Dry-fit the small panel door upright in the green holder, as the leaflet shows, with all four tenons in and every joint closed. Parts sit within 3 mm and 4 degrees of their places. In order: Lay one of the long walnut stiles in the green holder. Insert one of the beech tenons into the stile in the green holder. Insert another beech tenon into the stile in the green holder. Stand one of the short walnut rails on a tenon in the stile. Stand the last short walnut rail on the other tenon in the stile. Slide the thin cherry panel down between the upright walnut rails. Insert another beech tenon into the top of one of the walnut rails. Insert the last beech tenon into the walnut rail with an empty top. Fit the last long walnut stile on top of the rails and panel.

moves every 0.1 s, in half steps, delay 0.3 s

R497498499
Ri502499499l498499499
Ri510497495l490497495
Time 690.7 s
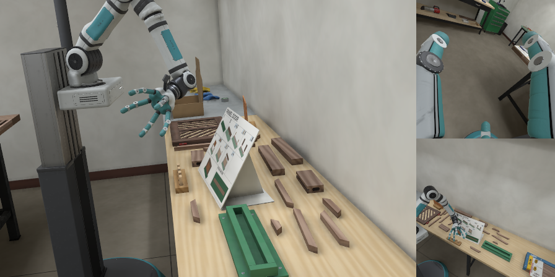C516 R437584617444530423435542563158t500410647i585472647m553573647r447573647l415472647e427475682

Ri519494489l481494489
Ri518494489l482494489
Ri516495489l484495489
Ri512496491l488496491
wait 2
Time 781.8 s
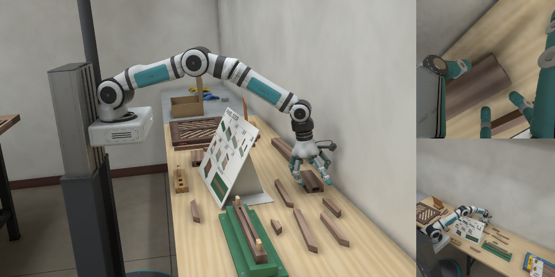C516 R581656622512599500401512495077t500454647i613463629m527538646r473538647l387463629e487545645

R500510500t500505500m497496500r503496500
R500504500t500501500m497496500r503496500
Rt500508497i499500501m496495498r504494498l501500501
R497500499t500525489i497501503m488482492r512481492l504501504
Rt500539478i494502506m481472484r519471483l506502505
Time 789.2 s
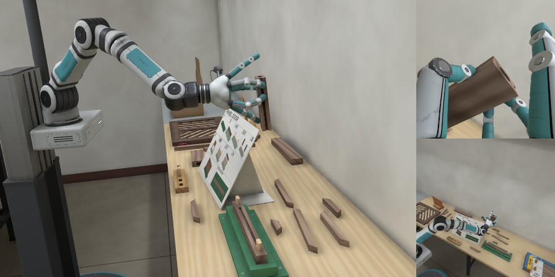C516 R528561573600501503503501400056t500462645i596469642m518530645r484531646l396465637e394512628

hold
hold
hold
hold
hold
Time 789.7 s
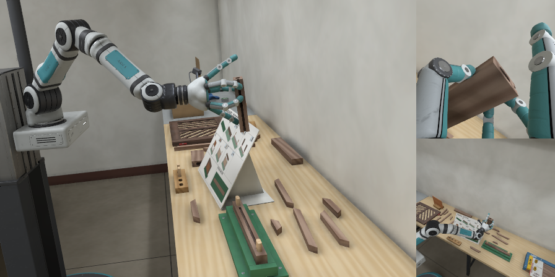C516 R518561573600501503503501400056t500462645i596469642m518530645r484531646l396465637e386512628

hold
hold
hold
R497506499
R494520497501500502500
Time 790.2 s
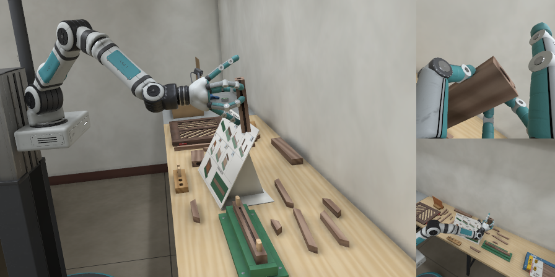C516 R518561573600501503503501400056t500462645i596469642m518530645r484531646l396465637e386512628

R492540493504500503500
R491556491505498504500
R491572487503496505500
R487582484500494504500
R484588484500492504500
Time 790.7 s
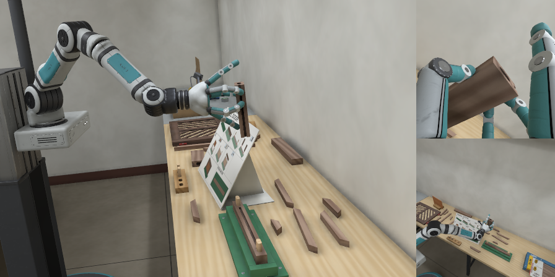C516 R517568572600502503503503400056t500462645i596469642m518530645r484531646l396465637e387515625

R482586485499490503500
R482586487498490501500
R482584487498490501500
R484576491498490501500
R485566493498492501500
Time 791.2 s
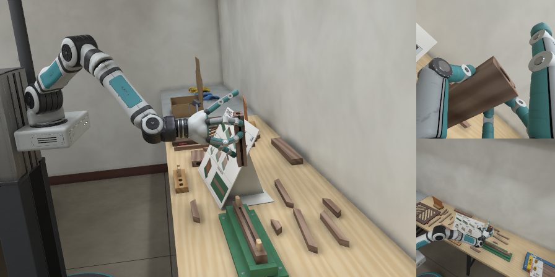C516 R514592568599506510510504401056t500462645i596469642m518530645r484531646l396465637e391530616

R488544495500494500500
R492526498500496500500
R496510500
hold
hold
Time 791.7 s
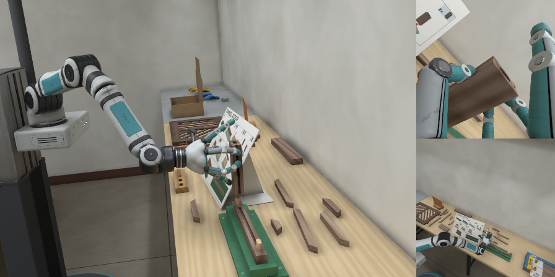C516 R511609565598507518517503402056t500462645i596469642m518530645r484531646l396465637e393542611

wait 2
R496498502
R496502502m502465486
R498506501
R499508503
R497508504
